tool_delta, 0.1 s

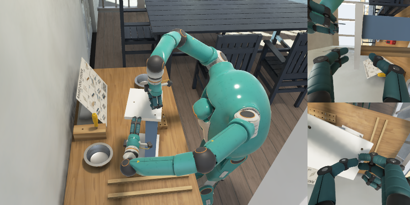R 29 848 885, 0 100 0, 38 0 -92, 0, tips 0 -9 129, 12 8 130, -12 5 129. L -44 915 824, 10 0 100, 0 100 0, 49, tips 0 33 145, 12 -33 147, -12 -32 147. Base. Camera 1283, 2 68 73, 100 -4 0

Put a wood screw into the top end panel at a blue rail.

R500501503499500500500t500502499i500498499m500500500 L500500500500500500499t500500500i500500500m500500500 B500500500
